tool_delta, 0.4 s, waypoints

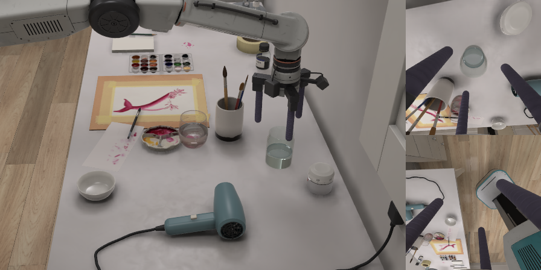R -405 574 714, 0 100 0, -65 0 -76, 116. L 210 764 1173, 3 100 1, 17 0 -99, 106. Camera 889, 1 57 82, 100 -2 0

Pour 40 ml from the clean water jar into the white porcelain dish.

R500500500500500500500 L499501532
